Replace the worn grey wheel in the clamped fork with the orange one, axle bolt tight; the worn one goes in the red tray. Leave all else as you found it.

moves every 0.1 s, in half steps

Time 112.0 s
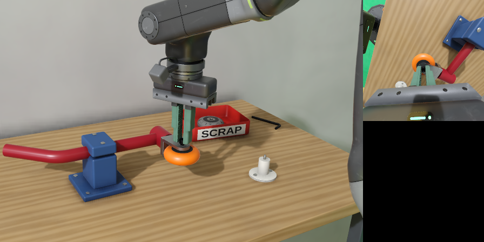C522 R505589451500600500416500555011e554488386

R502500499500618500500
R502500499500618500500
R502500499500616500500
R502500499500616500500
R502500499500618500500
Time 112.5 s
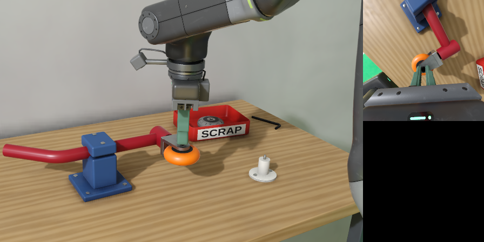C522 R504590451500600500508500600011e554488386

R502500499500618500500
R502500499500618500500
R501500497500618500500
R501500497500616500500
R501500497500616500500
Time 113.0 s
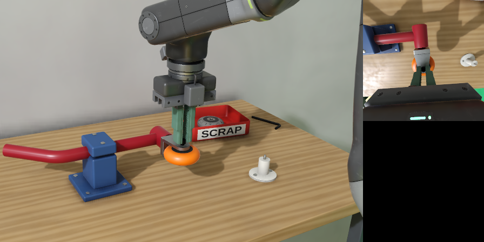C522 R505590451500600500592500540011e554488386

R501500497500618500500
R501500497500618500500
R501500497500618500500
R501500497500616500500
R501500497500616500500
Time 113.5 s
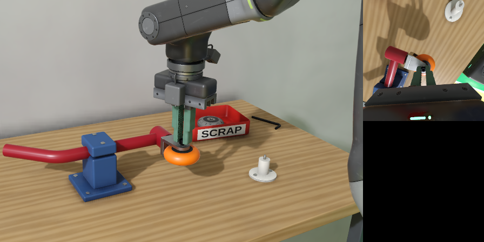C522 R505590451500600500579500438011e554488386

R501500497500618500500
R501500497500618500500
R501500497500618500500
R499500498501610502510
R499500498500570500509
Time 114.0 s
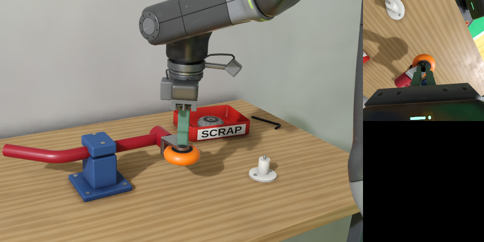C522 R505590451500600500488500401011e554488386

R499500498500526500500
hold
hold
hold
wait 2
R502498499500452500500
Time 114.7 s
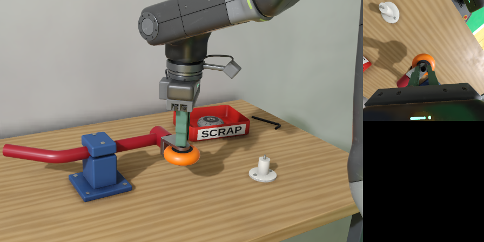C522 R504590451500600500487500401020e554488386

R502498499500404500500
R502498499500384500500
R502500499500384500500
R502500499500382500500
R502500499500382500500
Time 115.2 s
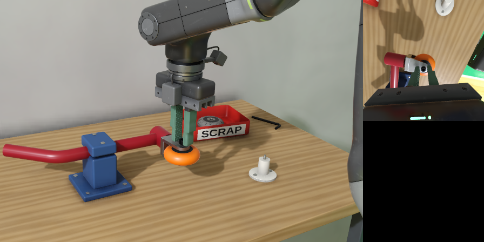C522 R504590451500600500580500440020e554488386

R502498499500382500500
R502498499500384500500
R502498499500384500500
R502500499500382500500
R502500499500382500500
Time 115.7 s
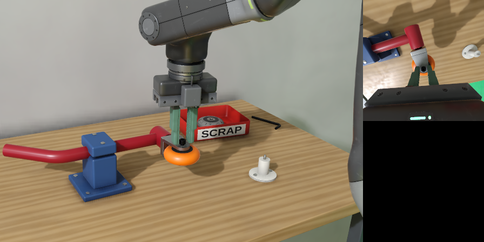C522 R505590451500600500591500542020e554488386

R502498499500382500500
R502498499500384500500
R502498499500384500500
R502500499500382500500
R502500499500382500500
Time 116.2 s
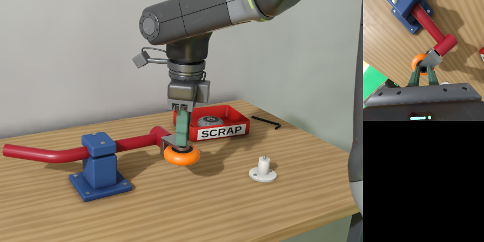C522 R505590451500600500506500600020e554488386

R502500499500382500500
R500498500502382499500
R500498500502384499500
R501498497500384500500
R502500499500382500500
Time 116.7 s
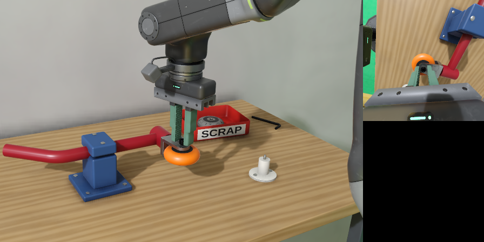C522 R504590451500600500415500553020e554488386

R502500499500382500500
R502498499500384500500
R502498499500392500481
R502498499500430500500
hold
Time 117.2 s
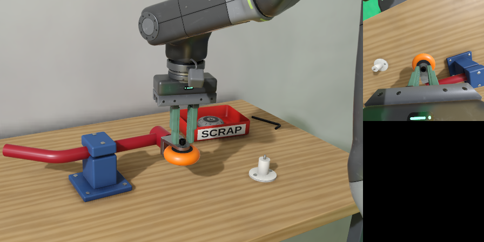C522 R505590451500600500404500473020e554488386

R502500499500496500500
hold
hold
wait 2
R502500499500548500500
R502500499500596500500
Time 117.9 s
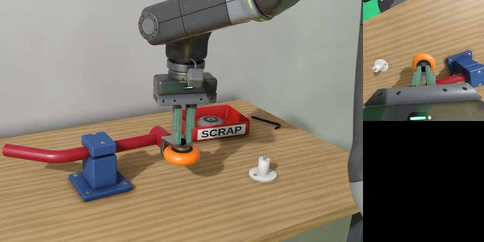C522 R505590451500600500401500483011e554488386

R502500499500616500500
R502500499500616500500
R502500499500618500500
R502500499500618500500
R502500499500618500500
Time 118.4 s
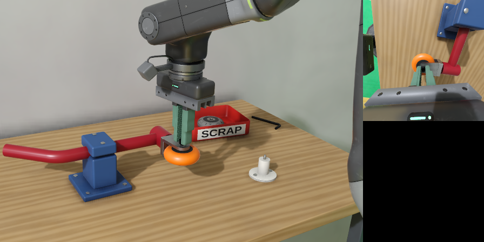C522 R505590451500600500438500579011e554488386

R502500499500616500500
R502500499500616500500
R502500499500618500500
R501500497502618499500
R501500497502618499500
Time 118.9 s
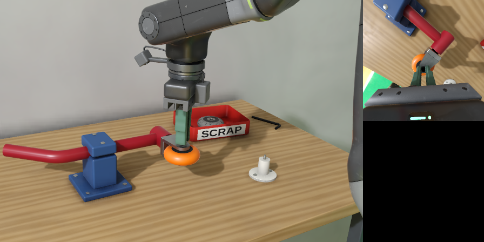C522 R505590451500600500530500595011e554488386

R501500497500618500500
R501500497501616502500
R501500497501616502500
R501500497500618500500
R501500497500618500500
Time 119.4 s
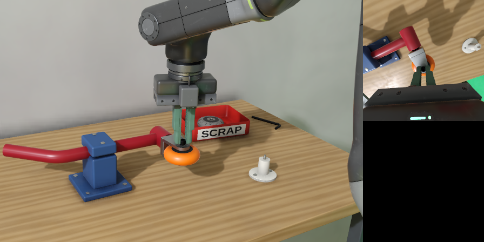C522 R505590451500600500598500519011e554488386

R501500497501616502500
R501500497501616502500
R501500497500618500500
R501500497498618501500
R501500497501618502500
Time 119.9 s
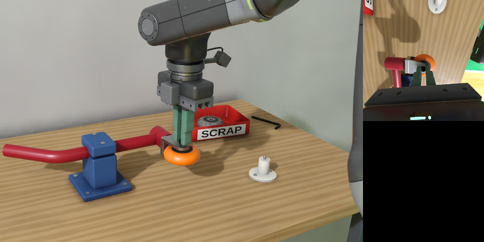C522 R505590451500600500555500416011e554488386

R501500497501618502500
R501500497501610502510
R501500497500570500509
hold
hold
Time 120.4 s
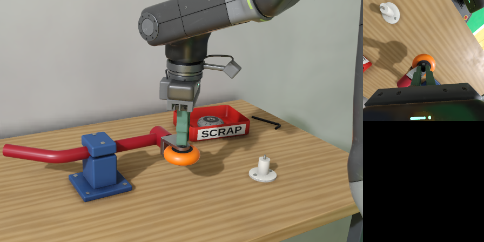C522 R505590451500600500484500401012e554488386

hold
hold
hold
hold
R500500500500452500500
R500500500500404500500
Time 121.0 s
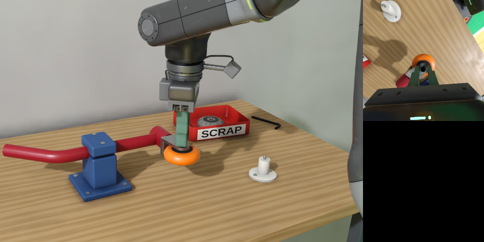C522 R504590451500600500497500400020e554488386

R502498499500386500500
R502498499500384500500
R502498499498382501500
R502500499498382501500
R502500499500384500500
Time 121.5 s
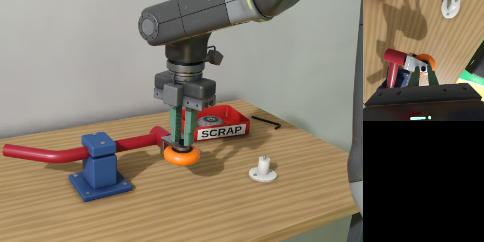C522 R504590451500600500586500449020e554488386

R502498499500384500500
R502498499500382500500
R502500499500382500500
R502500499500382500500
R502498499500382500500
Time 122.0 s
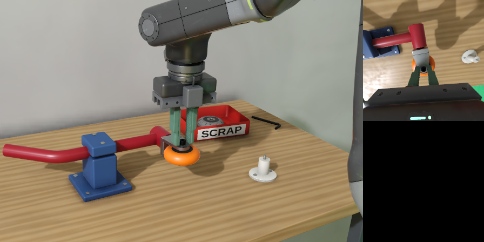C522 R505590451500600500586500552020e554488386

R502498499500384500500
R502498499500384500500
R502500499500382500500
R502500499500382500500
R502500499500382500500
